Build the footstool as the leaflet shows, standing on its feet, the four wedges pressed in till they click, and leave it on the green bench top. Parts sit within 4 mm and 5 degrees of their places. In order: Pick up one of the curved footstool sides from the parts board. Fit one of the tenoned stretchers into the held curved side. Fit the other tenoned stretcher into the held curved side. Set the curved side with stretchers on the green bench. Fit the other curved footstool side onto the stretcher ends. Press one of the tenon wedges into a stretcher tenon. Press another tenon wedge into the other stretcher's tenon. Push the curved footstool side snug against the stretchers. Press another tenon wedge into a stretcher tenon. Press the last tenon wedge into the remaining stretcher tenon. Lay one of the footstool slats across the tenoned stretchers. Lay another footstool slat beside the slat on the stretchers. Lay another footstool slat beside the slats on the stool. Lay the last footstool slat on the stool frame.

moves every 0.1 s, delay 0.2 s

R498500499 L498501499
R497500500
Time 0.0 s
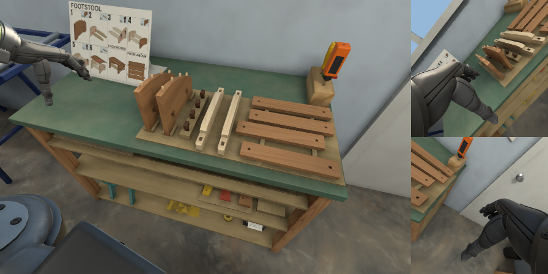C549 R625577294500600500547500588080t513490603i518589604m503590605r489590602l476588586e623547199 L429563345501600500454501411081t513510603i518411604m503410605r489410602l476412586e379534259 E527548

R494501501501500503500
R488501503502499506500
R480501505504499512500
R471500507505498518500e500500503
R462498510506499524500e500497504
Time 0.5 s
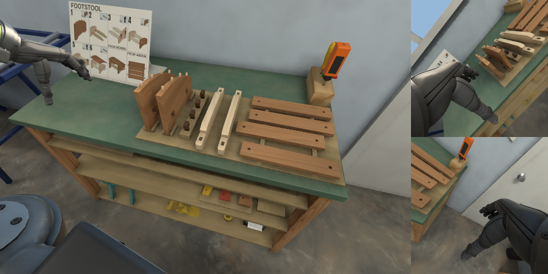C549 R623577295496600502547500589080t513490603i518589604m503590605r489590602l476588586e623547199 L429563345500600500454500411081t513510603i518411604m503410605r489410602l476412586e379534259 E527548

R455495511508499530500e500498503
R449489513509501536500e500498503
R445482513509502542500e500498503
R443473514509505548500e500498504
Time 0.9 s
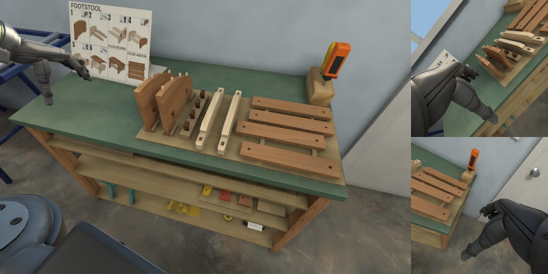C549 R610576299469595509544506589080t513490603i518589604m503590605r489590602l476588586e623546200 L429563345500600500454500411081t513510603i518411604m503410605r489410602l476412586e379534259 E527548

R445464515508508554500e500498504
R452455516507512560500e500499502
R462446518505516565500e500498502
R477441520502520570500e500499502
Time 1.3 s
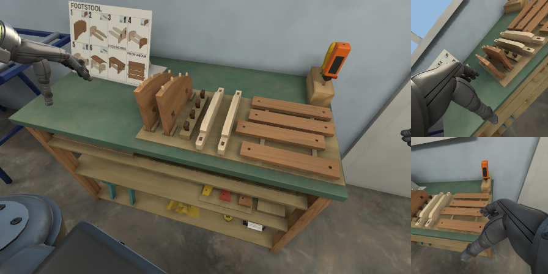C549 R590566304426564520542521588080t513490603i518589604m503590605r489590602l476588586e623545200 L429563345500600500454500411081t513510603i518411604m503410605r489410602l476412586e379534259 E527548

R494439523498524573500e500497502
R513444525494528576500e500497502
R532454526490531578500e500498502
R550470525486534579500e500499502
